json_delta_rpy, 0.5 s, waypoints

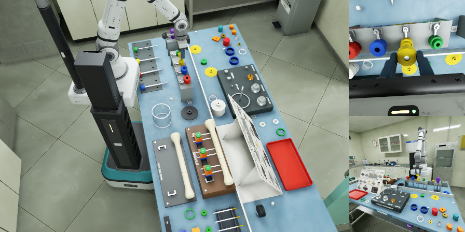R 178 -373 197, 0 0 -100, 95 30 0, 39. Base. Camera -1108 -520 1466, 56 10 -82, 10 -99 -5

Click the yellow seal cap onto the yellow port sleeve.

{"arm": {"position": {"x": -0.9, "y": 3.3, "z": -32.5}, "rotation": {"roll": -0.3, "pitch": 0.0, "yaw": -0.1}, "grip": 0.26}, "base": {"forward": 0.2, "left": 0.0, "turn_left": 0.0}}
